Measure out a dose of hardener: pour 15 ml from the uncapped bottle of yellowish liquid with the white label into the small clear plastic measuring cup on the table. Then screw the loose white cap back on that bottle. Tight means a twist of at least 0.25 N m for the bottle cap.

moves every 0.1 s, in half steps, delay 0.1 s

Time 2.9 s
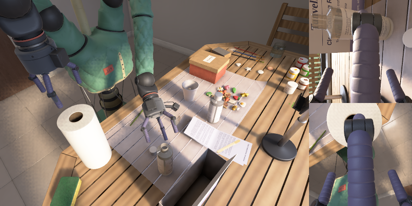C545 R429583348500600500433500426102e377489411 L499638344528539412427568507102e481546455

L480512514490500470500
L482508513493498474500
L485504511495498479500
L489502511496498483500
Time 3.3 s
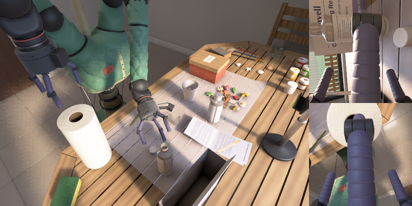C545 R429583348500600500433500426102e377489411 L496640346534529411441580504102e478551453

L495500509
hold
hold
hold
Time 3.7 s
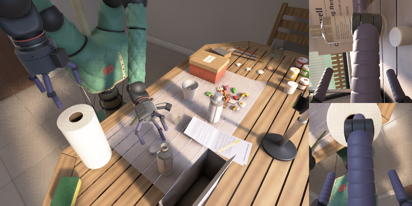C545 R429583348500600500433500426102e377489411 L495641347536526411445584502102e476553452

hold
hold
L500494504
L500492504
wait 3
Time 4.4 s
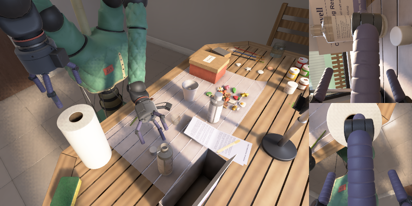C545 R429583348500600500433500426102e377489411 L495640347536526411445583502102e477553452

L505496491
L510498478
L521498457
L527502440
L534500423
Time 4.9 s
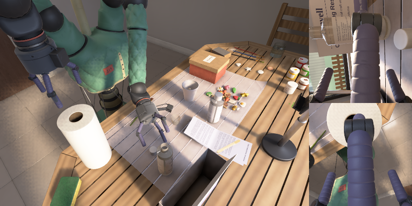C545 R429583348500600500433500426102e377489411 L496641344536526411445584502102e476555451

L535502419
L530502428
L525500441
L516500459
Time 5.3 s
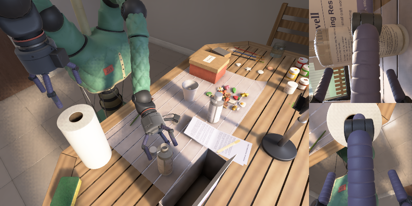C545 R429583348500600500433500426102e377489411 L502642330536526411445584502102e475564447

L510498474
L505498487
L501496496
hold
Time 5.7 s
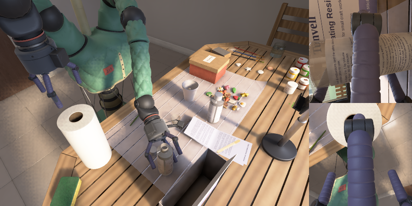C545 R429583348500600500433500426102e377489411 L504642324536526411445584502102e473570446

L499496502500500500460
L499496502500500500460
L499496502500500500460
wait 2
L500496504498500499460
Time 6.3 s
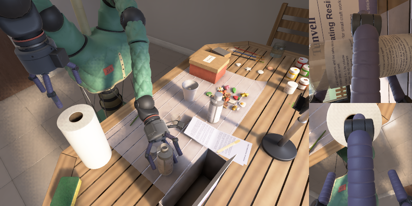C545 R429583348500600500433500426102e377489411 L504642324536526411445583502097e473570446

L500496504498500499460
L500496504500500500490
R501498503500500500460 L499496504500500500490
R507500503500494500460 L499496502500500500490
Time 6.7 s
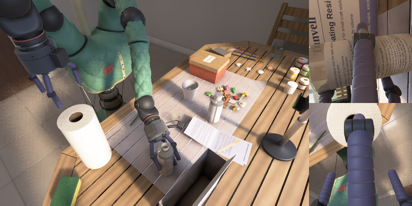C545 R429583348500600500433500426102e377489411 L504642324536526410445584502069e473571446

R519504501500488500460
R539510500500480500460
R556516500500476500500
R575522499498472499500
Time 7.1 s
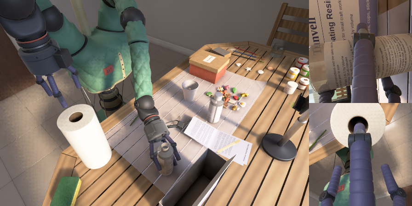C545 R432584348500600501437500422068e379490410 L504642324536526411445584502069e473571446

R587526497498470499500 L500494504
R594528495498470499500 L500486504
R596530496500470500500 L500476504
R598530497500470500500 L501462513501500498500
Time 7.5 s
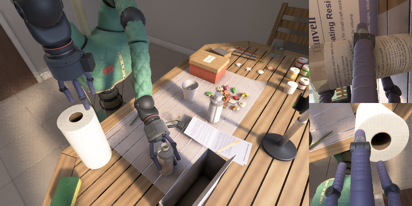C545 R445588347500600500451500413060e388494405 L504642324536526411445584502069e473570446

R598530497498470499500 L504450527501500496500
R598528497498472499500 L507444554503498493500
R596530496499472497500 L512440575504498491500
R595532498499472497500 L515444600505496487500
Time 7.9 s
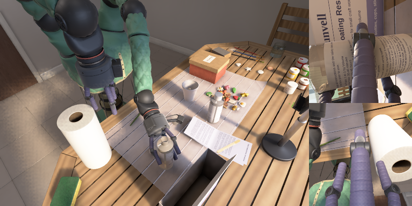C545 R462594345499600500467500406060e400502400 L505636328537526411447585503069e475561447

R591536496499470497500 L518448616506496485500
R582542497498470499500 L520454626506496483500
R568554496498470499500 L522456628508496484500
R551568500498470499500 L523462624509494482500
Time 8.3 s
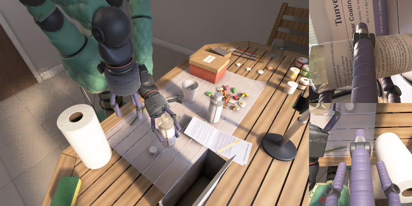C545 R477600344500600500483500401060e413511397 L507628345541526412454588505069e481545455

R536582501498470499500 L526470617510494478500
R525590501499472497500 L532484602510492474500
R517596500499472497500 L539498588511492470500
R517598500498472499500 L547514572515490465500
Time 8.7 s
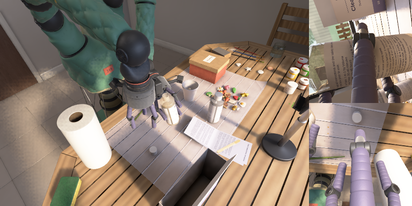C545 R485613344499600500501500400060e420520395 L511623365546526415464593509069e485534465

R515598501500470500500 L552524561517490462500
R515592501500470500500 L554530555519490460500
R510588502500470500500 L553532552518490460500
R508574501498474499500 L548530548516490463500
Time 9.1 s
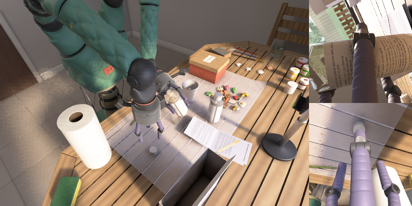C545 R488630344499600501517501402060e425530392 L519627375556523420483597517069e489537468

R506560502498480499500 L544526542515490467500
R503542503498488499500 L535518533512492475500
R500528504 L523512524509494482500
L511504515
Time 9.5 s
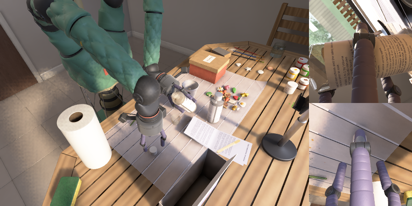C545 R489642344500600500530500405060e428538390 L527632382564518425502597525069e493543469

R497502501
hold
hold
hold
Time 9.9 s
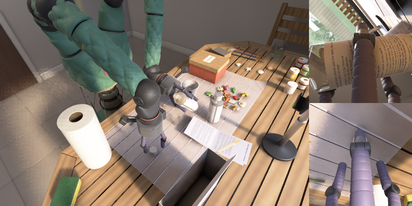C545 R489644344500600500531500405060e428539390 L528633384566517427505596527069e493544469

hold
hold
R500494504
R500492506
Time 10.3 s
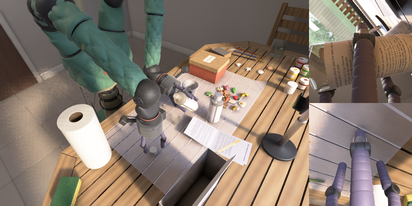C545 R489644344500600500531500405060e428539390 L528633384566518427505596527069e493544469

hold
R499494504
hold
hold
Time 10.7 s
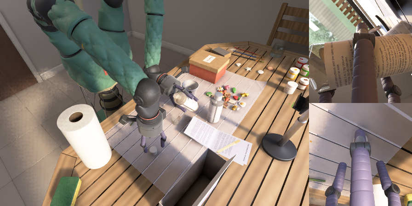C545 R489643344500600500531500405060e428538390 L528633384566518427505596527069e493544469

R499508504
R499520504
R498540506
R499550504
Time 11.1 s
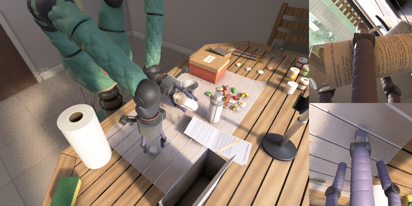C545 R489645344500600500531500405060e428539390 L528633384566518427505596527069e493544469

R499548504
R499534502
R499518504
hold
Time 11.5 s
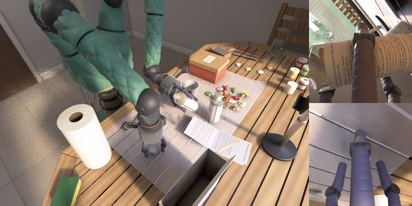C545 R489653344500600500531500405060e429545389 L529633384566518427505596527069e493544469

hold
R499498504500500500460
R499496502500500500460
R499496502500500500460
hold
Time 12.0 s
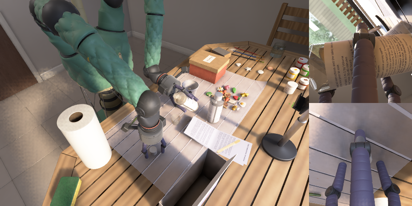C545 R489654344500600500531500405060e429546389 L528633384566518427505596527069e493544469

hold
R499496504500500500460
R499496504500500500470
hold
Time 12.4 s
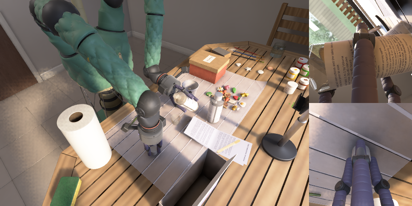C545 R489654344500600500531500405028e429546389 L528633384566518427505596527069e493544469

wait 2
R499496502
L501496503501500498500
L501498503502500494500
L501500503504500489500
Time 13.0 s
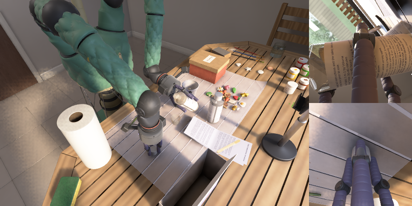C545 R488654344500600500531500405028e429546389 L529633384566517427505596528069e493544469

L501502503508500486500
L501504503509500482500
L503504503512500481500
R500488504 L502506505512500479500
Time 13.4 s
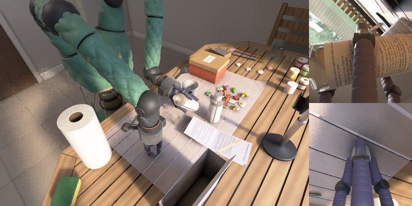C545 R488654344500600500531500405028e429546389 L529634384567515427513594532069e493546468

R503480510 L502508505513500477500
R512470526 L502508505513500477500
R521466545 L502506505511500476500
R531466563 L502506505512500479500
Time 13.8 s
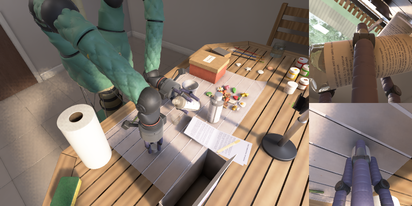C545 R490652346500600500531500405028e429544390 L529636384569512428525589539069e493550467

R536470574 L502504505509500482500
R534476569 L503502503508500486500
R525484557 L501500503505500491500
R514490535
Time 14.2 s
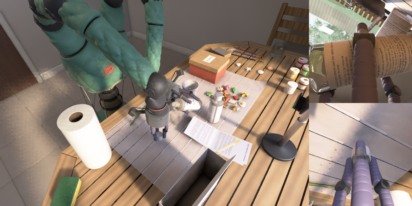C545 R495647357500600500531500405028e432538394 L530638385570509429534583544069e493553466

L499496502
L499496502501500498500
R499496502
hold
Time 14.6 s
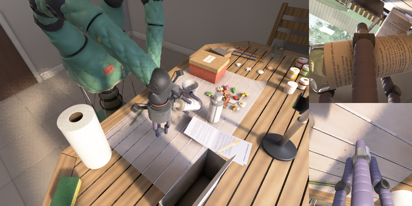C545 R497647360500600500531500405028e433536396 L530638385570509429535582545069e493553466

hold
L503500503502500494500
L507502505506500490500
L507506505508500484500
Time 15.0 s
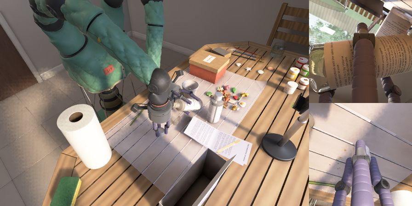C545 R497647360500600500531500405028e433536396 L530638385570508429536581545069e493554466

L505504504510500480500
L504496506513500477500
L504486506513500477500e509508493
L505478504514500475500e508500497
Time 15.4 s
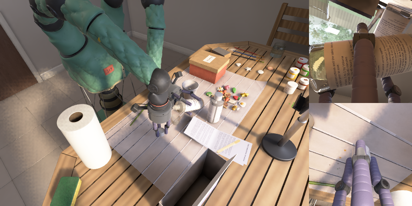C545 R497647360500600500531500405028e433536396 L531639385571505430545573550069e494557466

L503478503513500477500
L501480503512500479500
L501480503509500482500
hold
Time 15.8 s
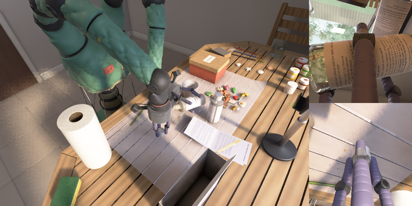C545 R497647360500600500531500405028e433536396 L532636386571501430554563556069e495556466

hold
hold
hold
hold
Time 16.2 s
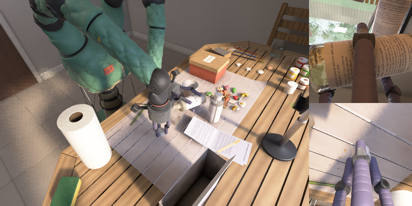C545 R497647360500600500531500405028e433536396 L532635386571499430556560557069e495556466

hold
hold
hold
hold
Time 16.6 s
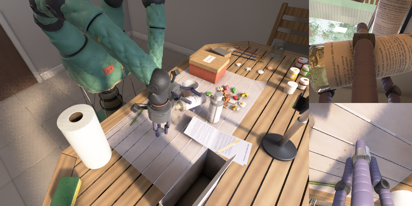C545 R497647360500600500531500405028e433536396 L532635386571499430556560557069e495556466

hold
hold
hold
hold
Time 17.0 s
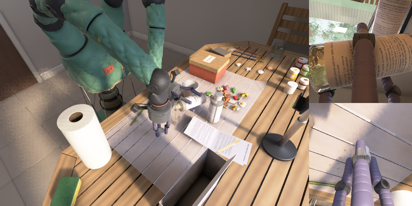C545 R497647360500600500531500405028e433536396 L532635386571499430556560557069e495556466

hold
hold
hold
hold
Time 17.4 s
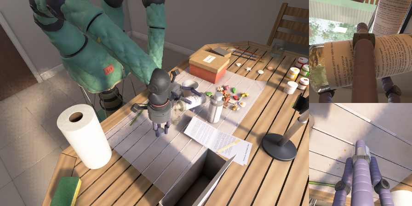C545 R497647360500600500531500405028e433536396 L532635386571499430556560557069e495556466

hold
hold
hold
hold
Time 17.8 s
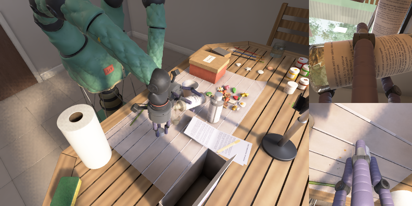C545 R497647360500600500531500405028e433536396 L532635386571499430556560557069e495556466

hold
hold
hold
hold
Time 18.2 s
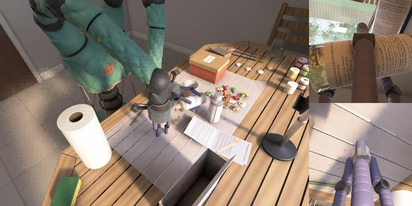C545 R497647360500600500531500405028e433536396 L532635386571499430556560557069e495556466

L499494504503500497500
L499492504
hold
L499494502501500498500
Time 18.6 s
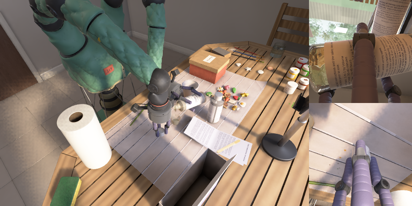C545 R497647360500600500531500405028e433536396 L532635386571500430557559557069e495556466

hold
hold
hold
hold
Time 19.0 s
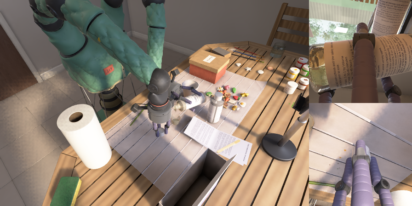C545 R497647360500600500531500405028e433536396 L532635386571499430557558558069e495556466

hold
hold
hold
hold
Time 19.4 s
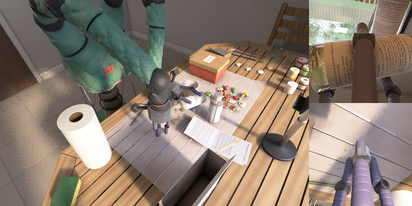C545 R497647360500600500531500405028e433536396 L532635386571499430557558558069e495556466

hold
hold
hold
hold
